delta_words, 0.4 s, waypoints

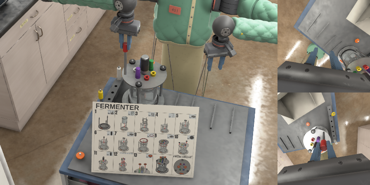R -34 919 1271, 0 100 0, -96 0 29, 20. L 356 1015 1260, 0 100 0, -98 0 -22, 40. Base. Camera 1304, 2 68 73, 100 -2 0

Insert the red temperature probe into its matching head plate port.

R right 77 up 31 away 10 tipaway 0 close 20 L right 1 B500500500
